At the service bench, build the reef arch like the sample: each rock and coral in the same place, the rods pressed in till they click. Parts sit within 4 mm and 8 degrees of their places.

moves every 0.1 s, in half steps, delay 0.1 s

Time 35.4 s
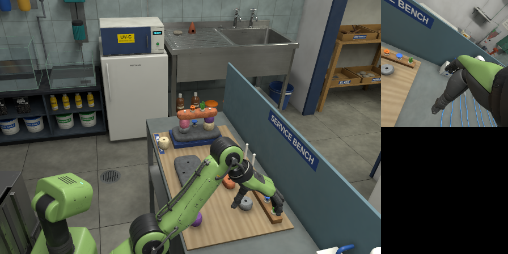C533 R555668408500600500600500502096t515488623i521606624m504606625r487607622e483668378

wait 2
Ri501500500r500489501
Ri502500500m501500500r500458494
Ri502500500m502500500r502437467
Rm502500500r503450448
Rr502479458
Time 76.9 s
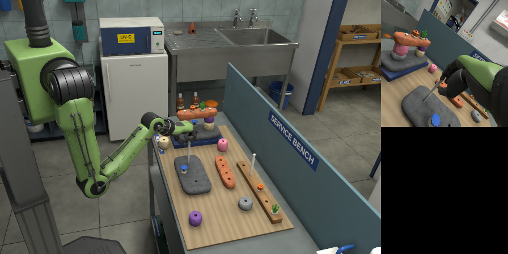C533 R506691514529594519579466551019t515530624i523565625m506563625r490540566e427689448

R501534498
R503534500495500504500i500497501
Ri500496501
R503532500i501496501
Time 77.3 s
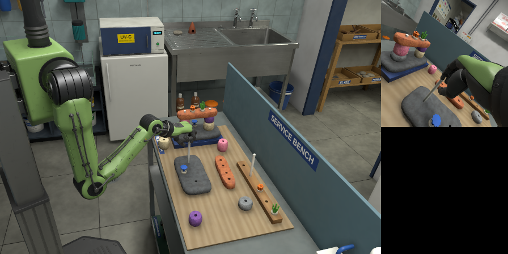C533 R506691514530593521578463551019t515530624i523565626m506563625r490540566e426689447

R503530500t500495500i501501500m500505500
R503512500i501502500
R506492499
R524478498495504506500
R542472494496510505500i500502500
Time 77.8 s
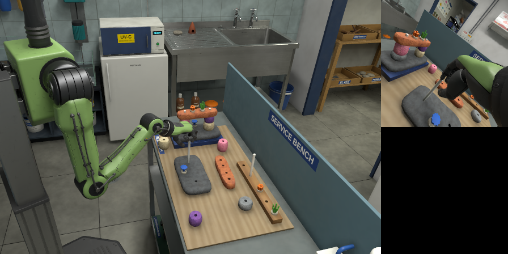C533 R507690514528594518579466551027t515525624i524567625m506568625r490540566e429689449

R567480485496516505500
R587490481496520505500
R600496481496522505500
R603498480498524506500
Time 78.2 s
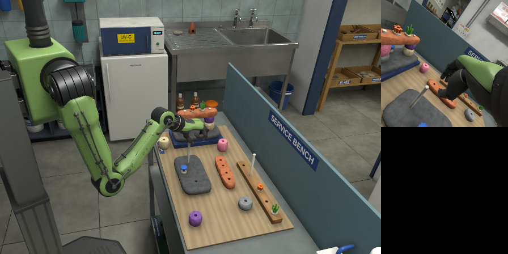C533 R521687511526596513586471542028t515525624i524568625m506568625r490540566e447685449

R601498479498524506500
R600498478498522506500
R600496478496520505500
R600496478496520505500
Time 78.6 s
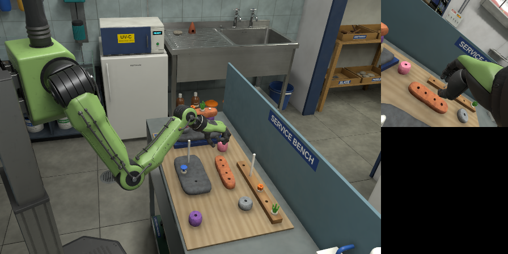C533 R543687507523597507593476528028t515525624i524568625m506568625r490540566e463678452

R601498479498518506500
R599498480498518506500
R596498480499516504500
R586498480499512504500
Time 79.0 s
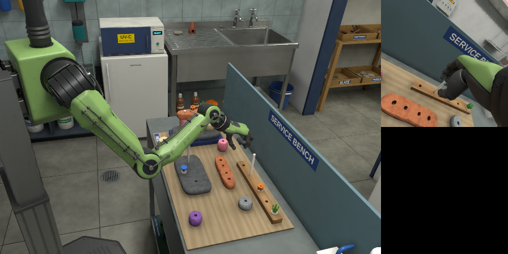C533 R563686503519598503597481515028t515525624i524568625m506568625r490540566e476669458

R561508486
R534516491500502500500
R514514495
hold
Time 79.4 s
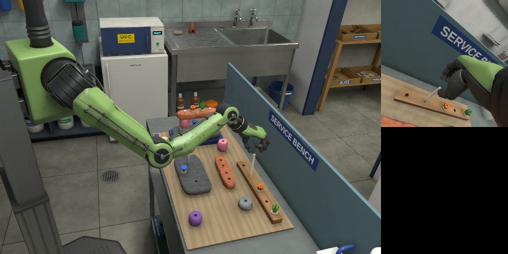C533 R575689501517599502598483511028t515525624i524568625m506568625r490540566e481664460

hold
hold
hold
R497522500t500501500i499499500m500499500
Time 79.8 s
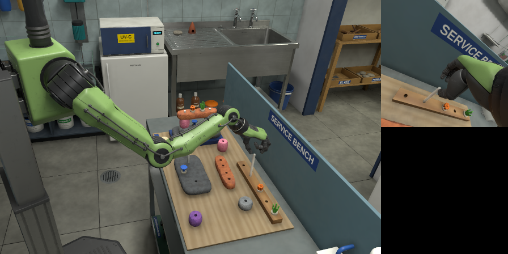C533 R575689501517598502598482511028t515525624i524568625m506568625r490540566e481664460

R494544501500498500500t500507499i499497499m500497499r500500498
R494558501500496500500t500501500i500499500m500499500r500500499
R497560500500496500500t501507499i500497500m500496499r500500498
R499554502500496500500t500500501i500501500m500499500r500500501
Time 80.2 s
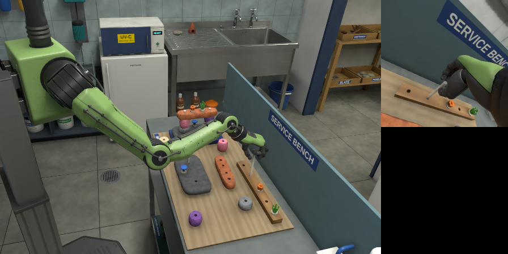C533 R574699500517598502598483513022t515529624i524566625m506566625r490540565e478666460

R499544502t500507499i499497499m500496499r500500499
R498524499t499496501i500501501m500502501r500500501
R498508499
Rt500495501i501501501
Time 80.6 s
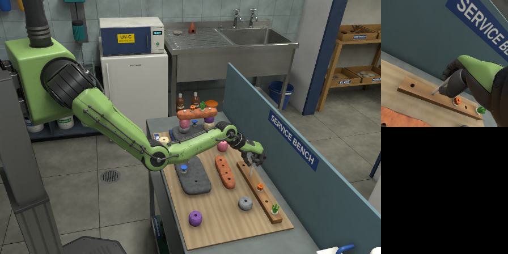C533 R574705500517599503597483514022t515529624i523566626m506565625r490540565e477667460

hold
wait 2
Rt500505501i498497500m498496501r500497499
hold
Rt500507500i498497500r500497499
